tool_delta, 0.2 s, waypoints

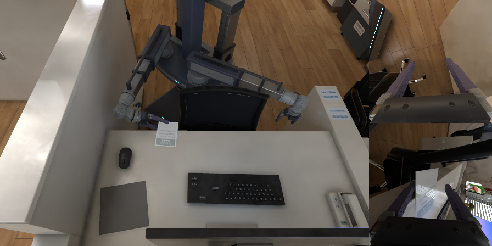R -106 1001 624, 86 51 -2, 51 -86 -4, 74. L 634 1116 730, 8 99 15, 98 -5 -19, 80. Camera 1782, 1 84 54, 100 -1 0

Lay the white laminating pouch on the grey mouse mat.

R500507505498500502465 L500500500
